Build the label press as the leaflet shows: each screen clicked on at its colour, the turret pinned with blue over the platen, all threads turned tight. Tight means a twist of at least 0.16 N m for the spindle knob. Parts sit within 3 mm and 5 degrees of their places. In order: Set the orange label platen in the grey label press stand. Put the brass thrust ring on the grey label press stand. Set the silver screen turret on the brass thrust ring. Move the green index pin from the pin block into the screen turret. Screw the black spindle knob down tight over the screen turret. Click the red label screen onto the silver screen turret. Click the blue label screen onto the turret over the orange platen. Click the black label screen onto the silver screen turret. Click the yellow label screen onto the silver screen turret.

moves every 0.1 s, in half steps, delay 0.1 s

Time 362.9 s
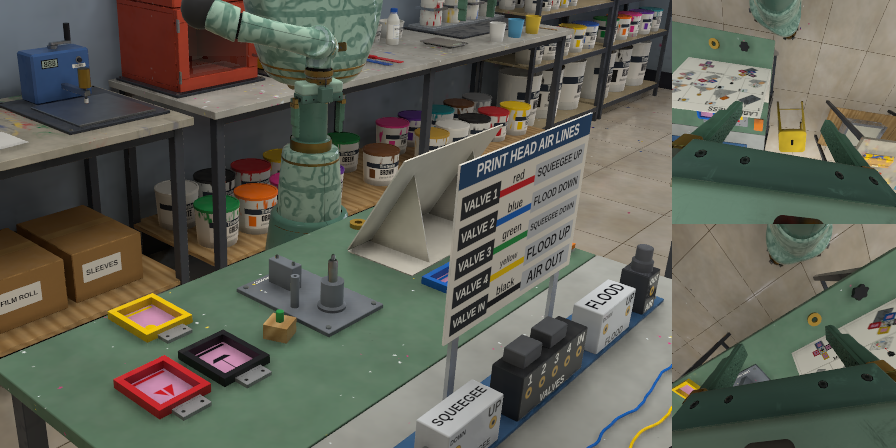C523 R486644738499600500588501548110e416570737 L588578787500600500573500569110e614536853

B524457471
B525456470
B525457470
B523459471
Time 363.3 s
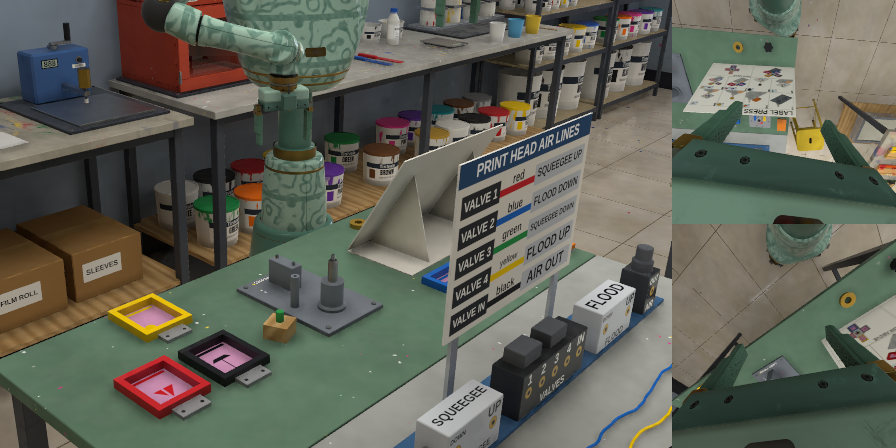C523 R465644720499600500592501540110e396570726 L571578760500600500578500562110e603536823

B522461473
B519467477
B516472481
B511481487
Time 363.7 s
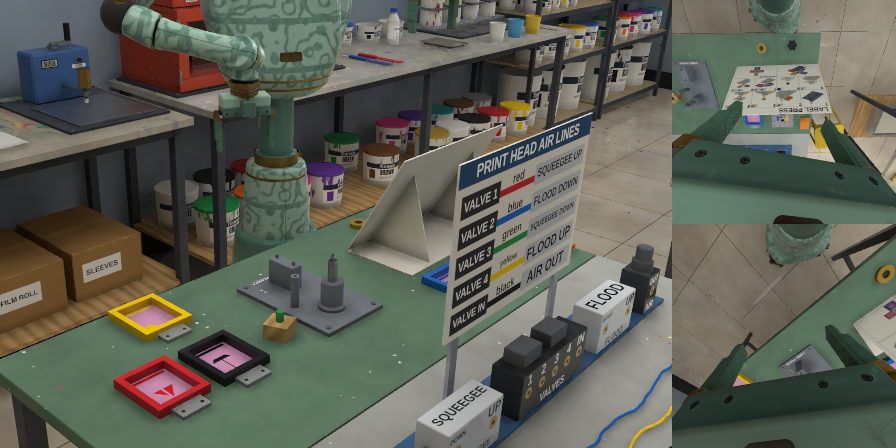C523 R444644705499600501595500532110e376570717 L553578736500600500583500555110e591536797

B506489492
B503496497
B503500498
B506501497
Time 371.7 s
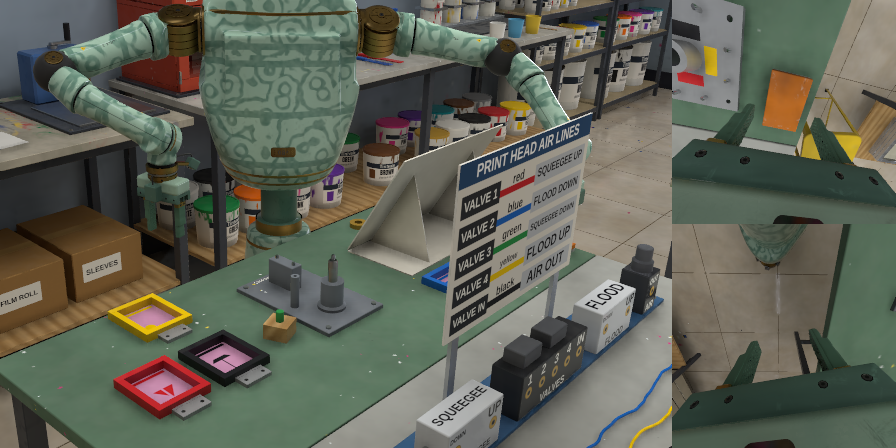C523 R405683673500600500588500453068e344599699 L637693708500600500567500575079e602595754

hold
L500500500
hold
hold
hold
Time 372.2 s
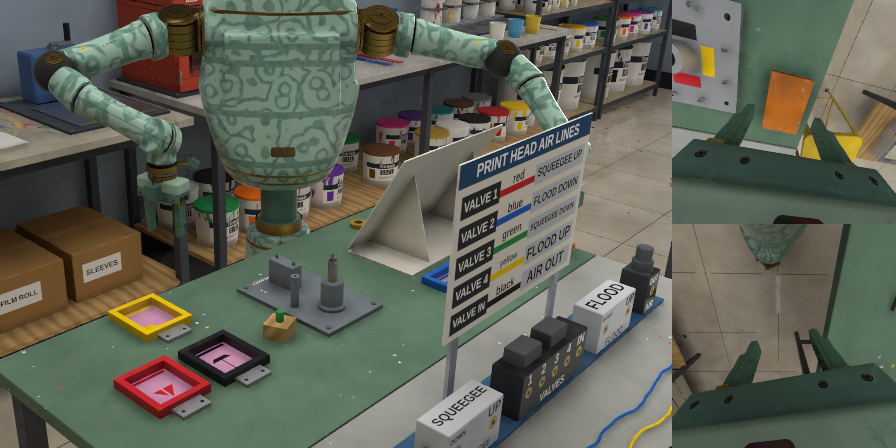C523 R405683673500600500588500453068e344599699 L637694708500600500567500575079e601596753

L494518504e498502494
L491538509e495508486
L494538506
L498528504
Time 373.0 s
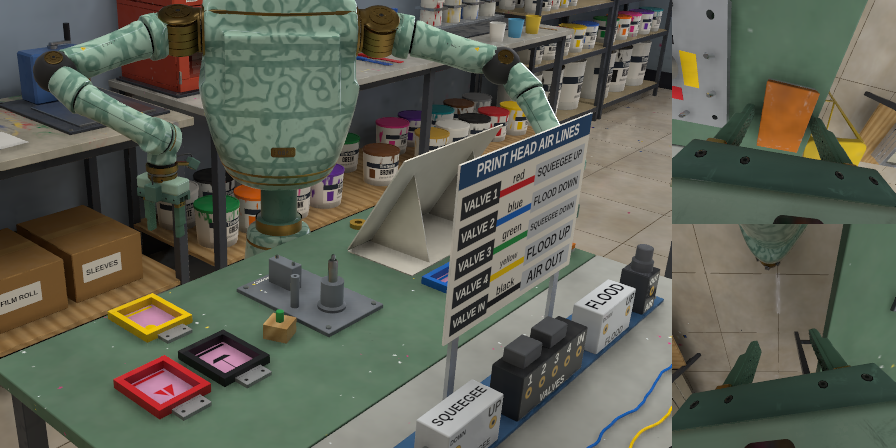C523 R405683673500600500588500453068e344600699 L636702709500600500567500575079e600599750

L500498502500500500460
L500500502500500500460
L498500500500500500490
L498500500500500500490
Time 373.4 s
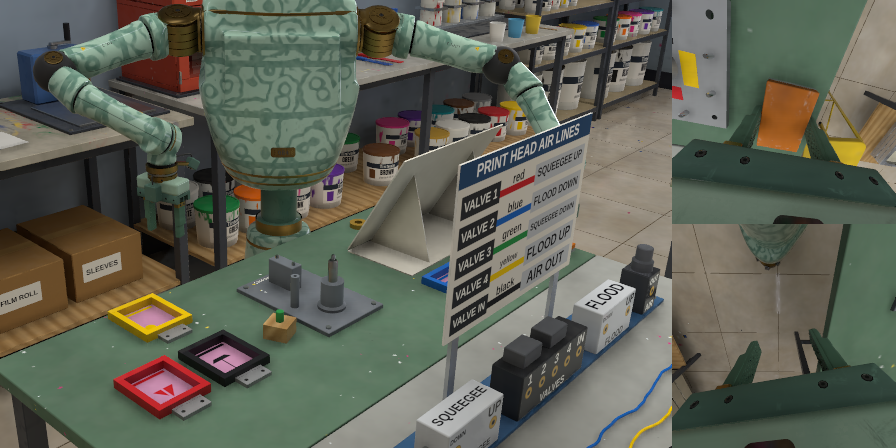C523 R405683673500600500588500453068e344599699 L636702709500600500567500575057e600599750

L500500500500500500490
hold
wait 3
L494466492
L483436479
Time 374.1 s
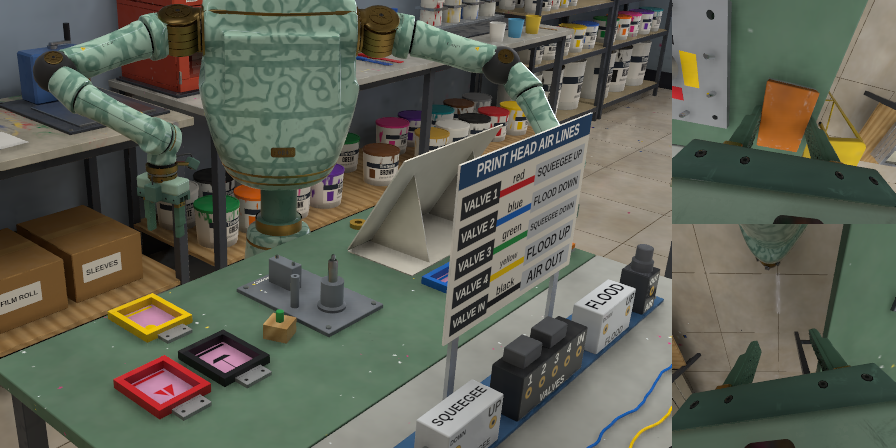C523 R405683673500600500588500453068e344600699 L636702709500600500567499574057e600599750

L459432450
L435446424
L424466408
L422482403
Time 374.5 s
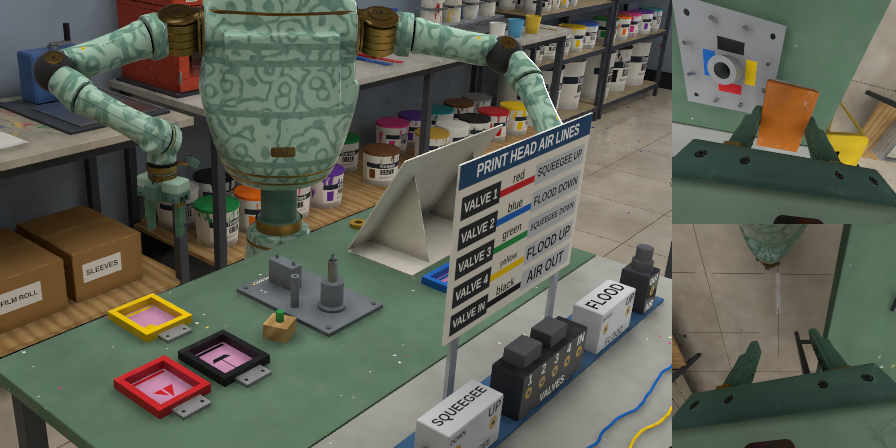C523 R405683673500600500588500453068e344600699 L626689696501600500567499575057e602593752

L420488401498502502500
L420490405
L418490405e475506423
L416490403
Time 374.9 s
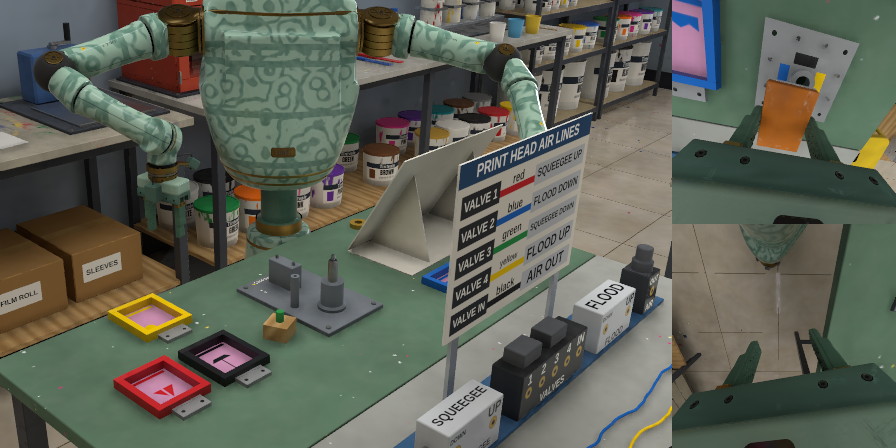C523 R405683673500600500588500453068e344600699 L608687675500600500567500574057e599596739

L414490409
L409490413
L403488422
L395488428
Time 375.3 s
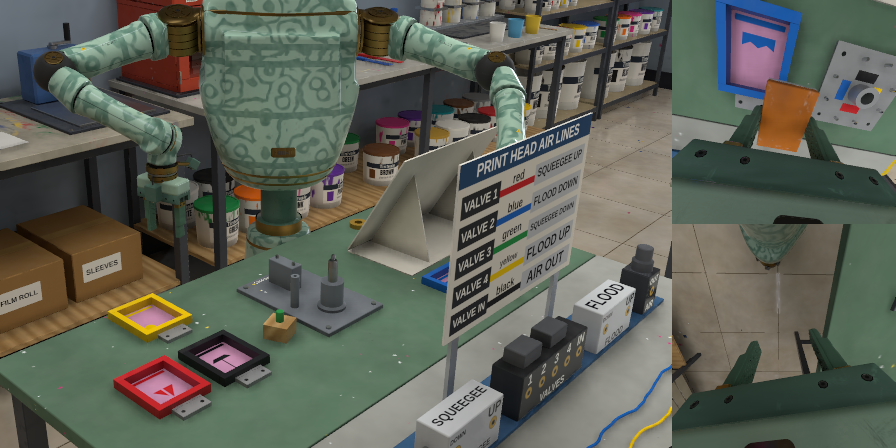C523 R405683673500600500588500453068e344600699 L589685655500600500567500574057e591597722

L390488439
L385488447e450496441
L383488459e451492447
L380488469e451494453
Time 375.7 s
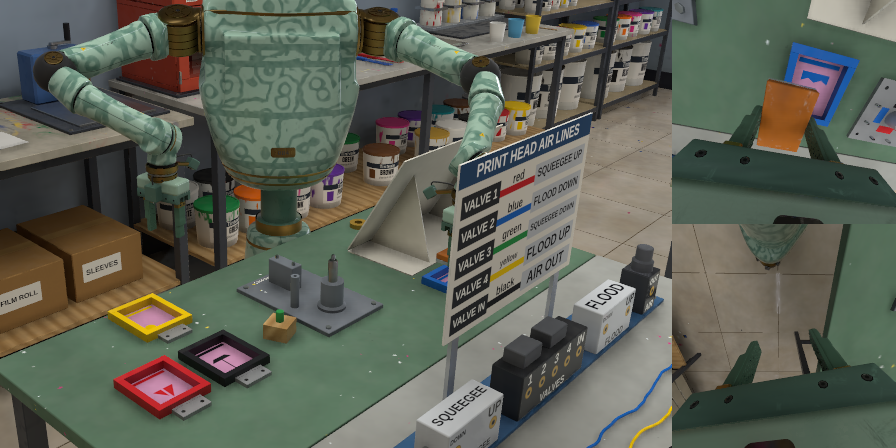C523 R405683673500600500588500453068e344600699 L565683642500600500567500574057e580598708

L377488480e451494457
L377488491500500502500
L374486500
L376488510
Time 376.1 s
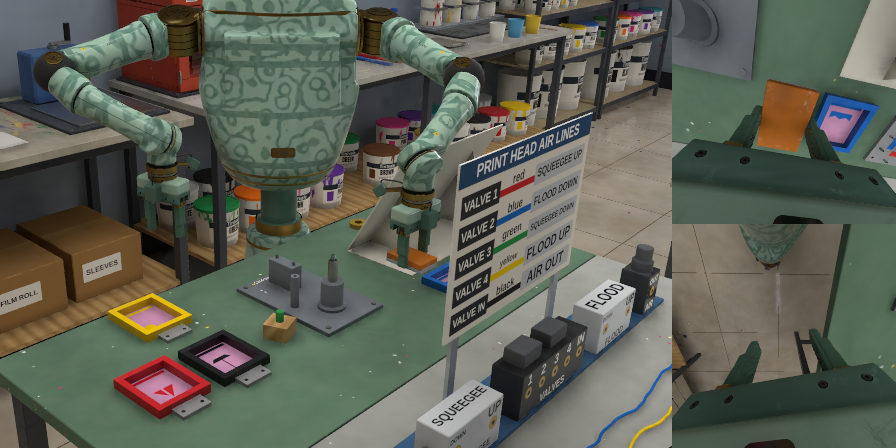C523 R405683673500600500588500453068e344600699 L538680638500600500567500574057e569597698

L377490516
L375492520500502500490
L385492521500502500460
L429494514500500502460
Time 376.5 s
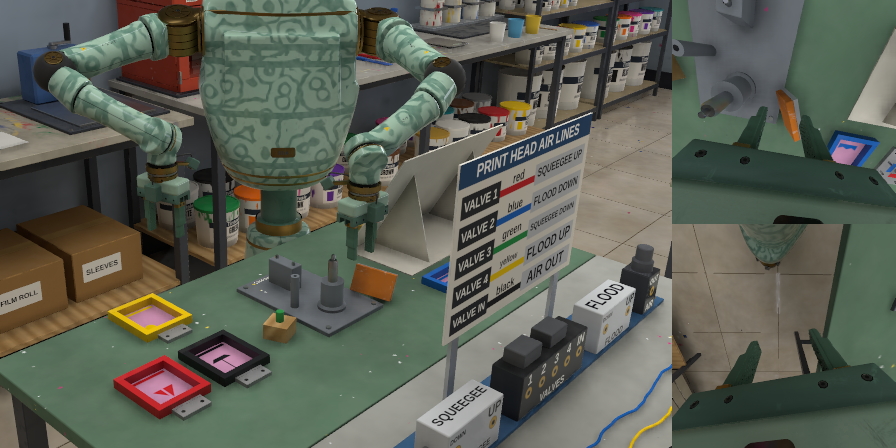C523 R405683673500600500588500453068e344600699 L511679641500600500568500574030e558596691

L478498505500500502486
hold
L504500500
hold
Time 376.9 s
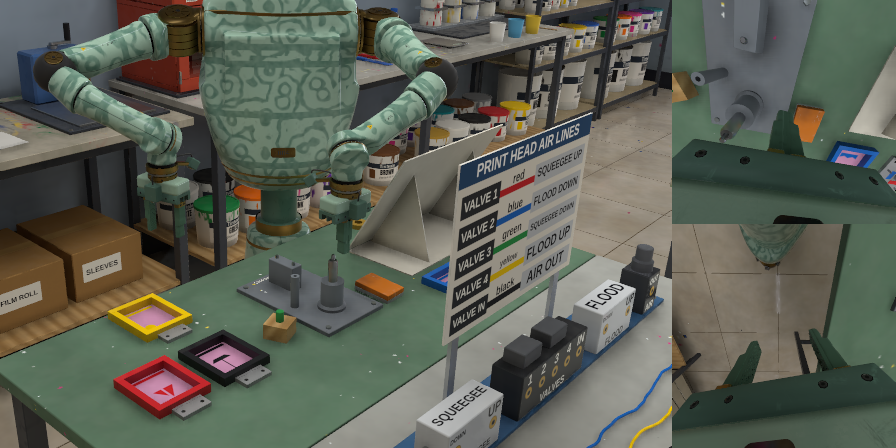C523 R405683673500600500588500453068e344600699 L505678642500600500568500574000e553595689

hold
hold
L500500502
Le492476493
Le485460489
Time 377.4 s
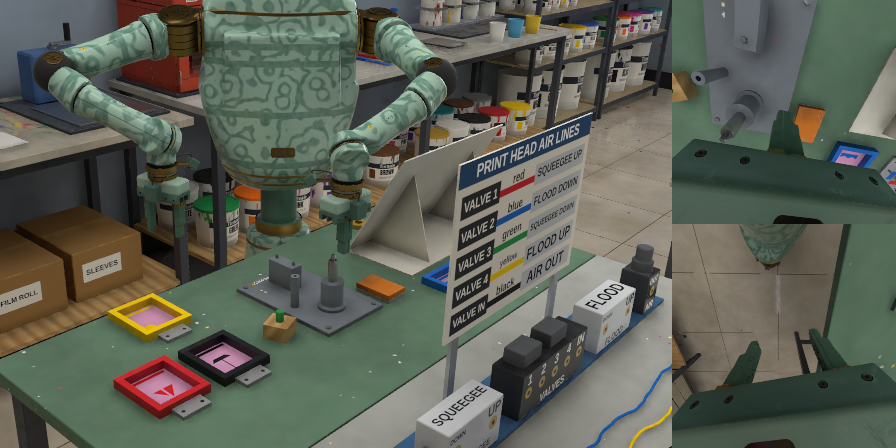C523 R405683673500600500588500453068e344600699 L505678642500600500568501574000e553596689

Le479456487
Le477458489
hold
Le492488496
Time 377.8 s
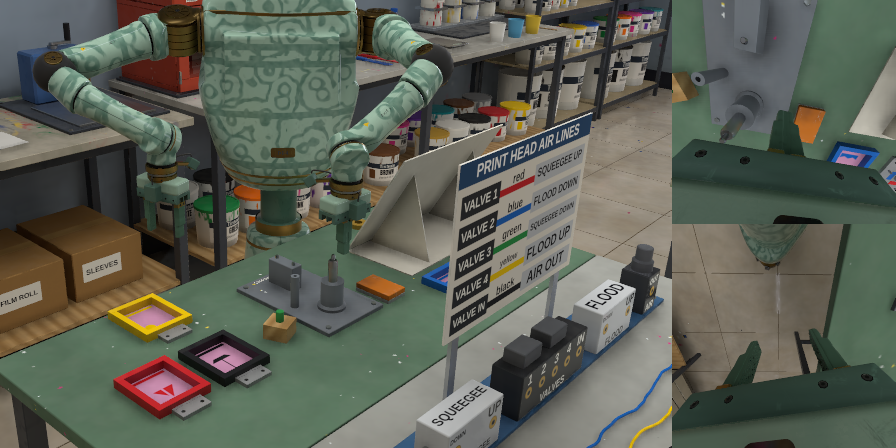C523 R405683673500600500588500453068e344600699 L505678642500600499568501574000e549587687

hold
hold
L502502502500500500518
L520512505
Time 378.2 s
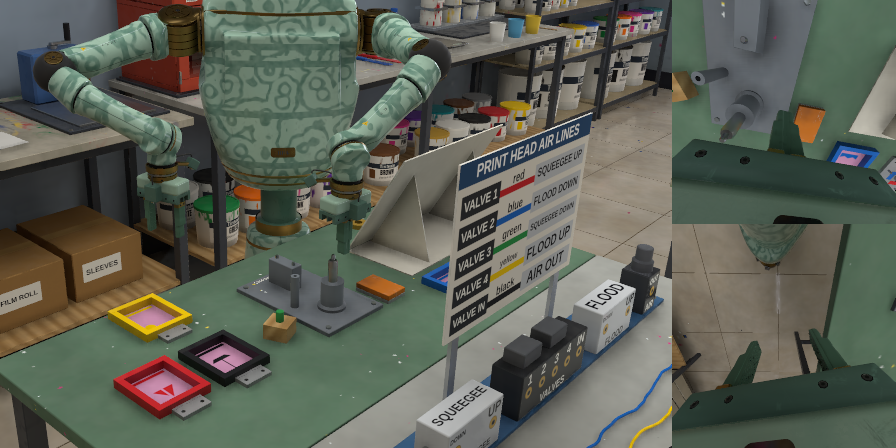C523 R405683673500600500588500453068e344600699 L505678642500600499568501574000e548585687

L540526506502500500526
L559538506502498500500
L568544506500496500517e543540519
L562542506e541540522
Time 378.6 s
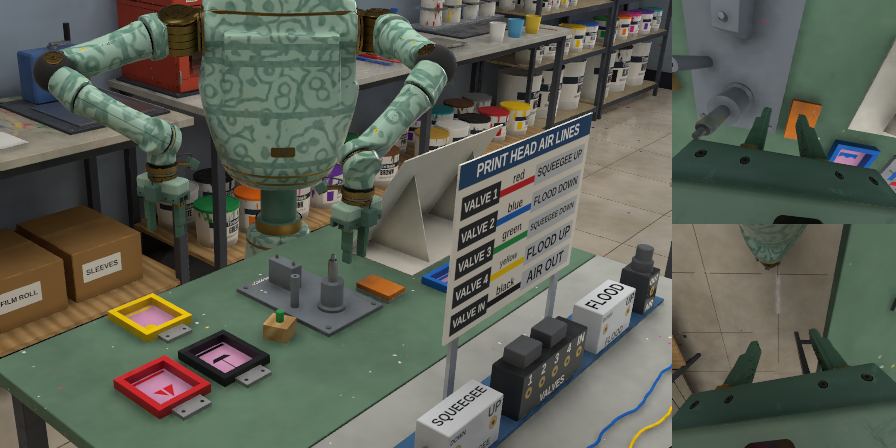C523 R405683673500600500588500453068e344600699 L513684643500600500567500574035e553588688

L552534505500498500515
L538524504
L528518502500500498500
L514508501
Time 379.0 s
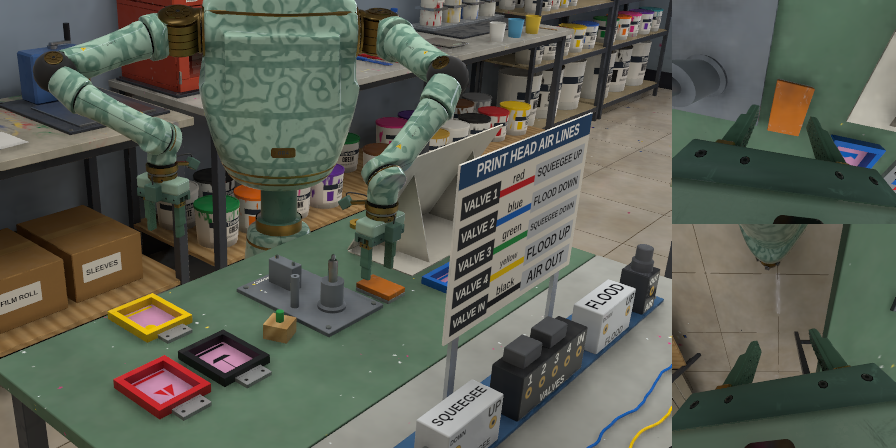C523 R405683673500600500588500453068e344600699 L525691644499600501566500575067e560595692

hold
hold
hold
hold
L498524502
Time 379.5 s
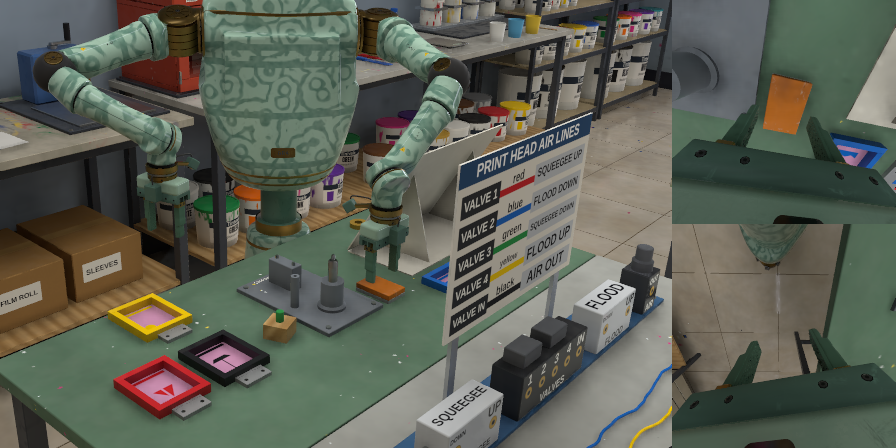C523 R405683673500600500588500453068e344600699 L526692644500600500566499575067e560596693

L498546504498498500500
L498548506
L500532502
L500518502
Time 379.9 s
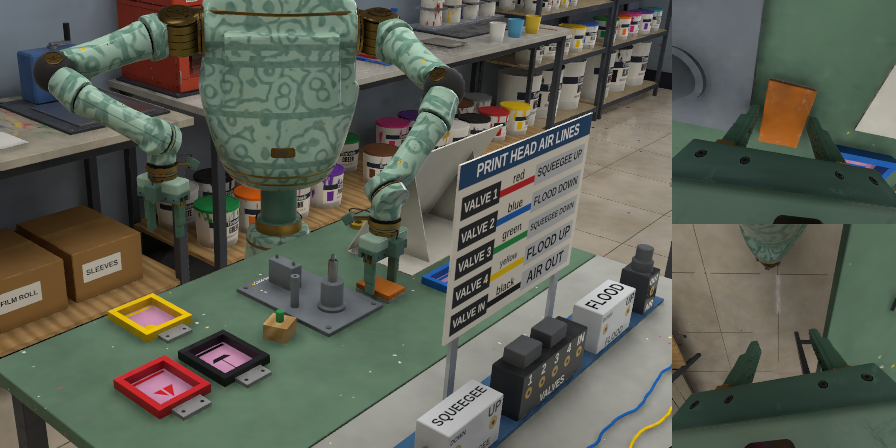C523 R405683673500600500588500453068e344600699 L526701645500600500566500576067e558601693

hold
hold
L500498500
L500498500500500500460
L500498500500500500460
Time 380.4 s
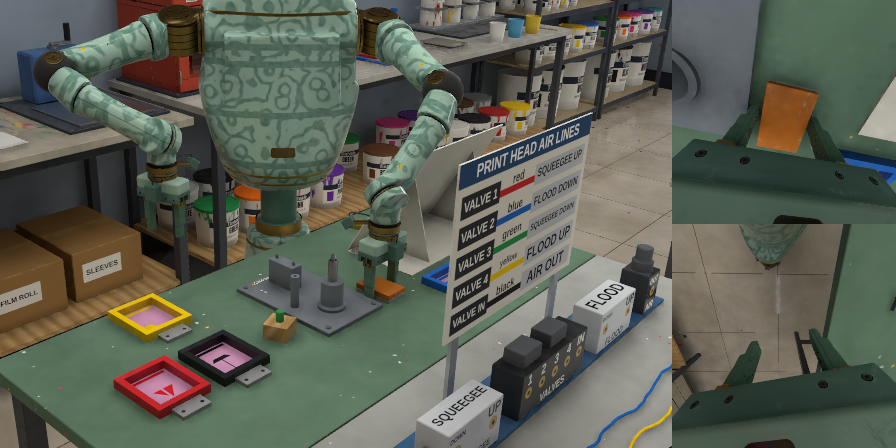C523 R405683673500600500588500453068e344600699 L526702645500600500566500575067e557603693

L500498500500500500460
L500498500500500500490
L500498500500500500490
L500498502500500500490
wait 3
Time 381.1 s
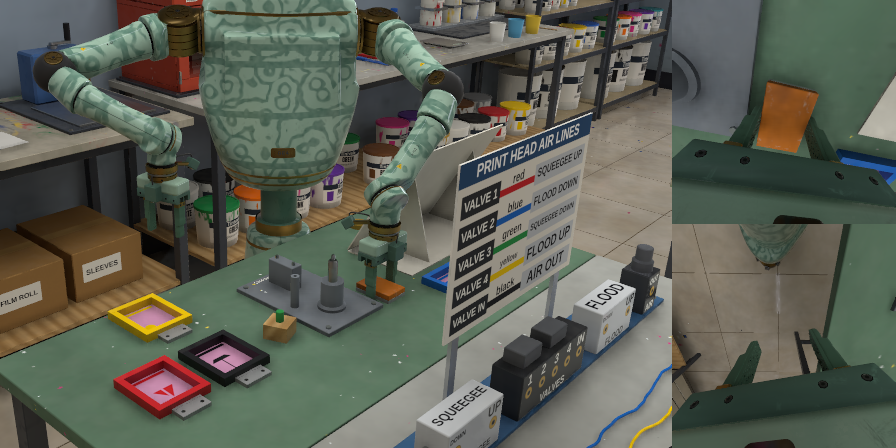C523 R405683673500600500588500453068e344600699 L526702645500600500566500575057e557603693

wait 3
L500498500
hold
hold
L490464503
L474430504
L442420504500502502500
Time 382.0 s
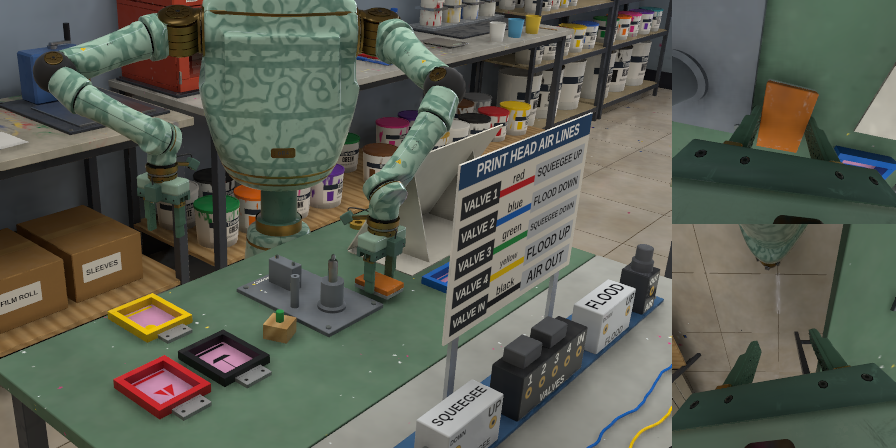C523 R405683673500600500588500453068e344600699 L525697645500600499566500576057e558601693

L408430506e464454476
L388446505e436462468
L380458505500502500500
L378466505500502500500
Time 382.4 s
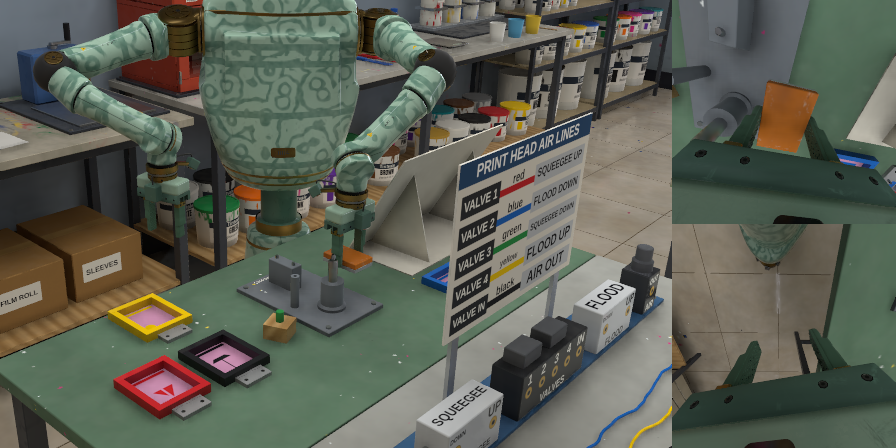C523 R405683673500600500588500453068e344600699 L505684646500600500566500575057e552590688

L382470507
L396478506
L414488505500502502500
L442502504
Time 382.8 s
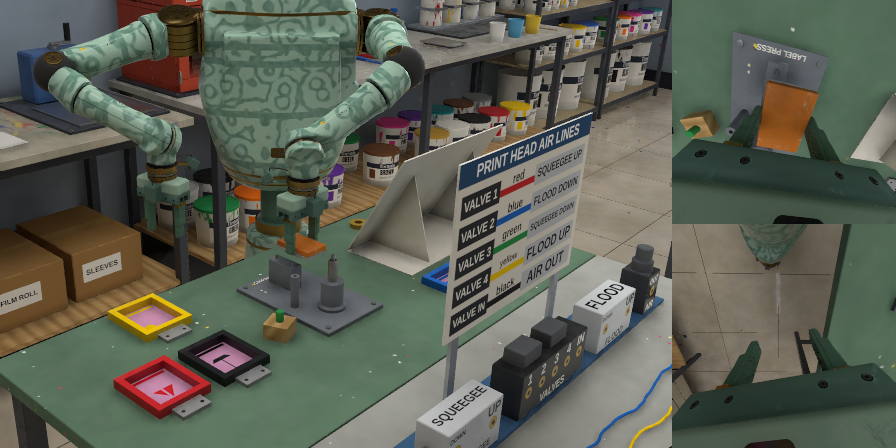C523 R405683673500600500588500453068e344600699 L481679647500600500567500574057e534588684

L468512502
L486510501
hold
hold
